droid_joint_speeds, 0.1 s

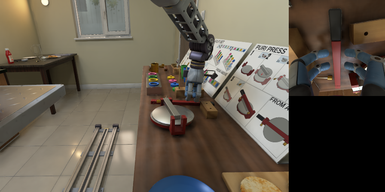R joints -45 78 48 5 58 142, 709 539 27, -10 1 -100, -16 -99 1, 34, tips 18 -25 131, 18 25 131, -18 26 130, -18 -25 131. Torso joints 535. Base. Camera 508 -172 331, -2 93 -37, 100 1 -3

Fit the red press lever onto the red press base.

[0.00, 0.13, -0.09, 0.00, -0.04, 0.00, 0.73, 0.000, 0.000, 0.000, 0.000, 0.000, 0.000, 0.000, 0.000, 0.000, 0.000, 0.000, 0.000, 0.000, 0.000, 0.000, 0.00]
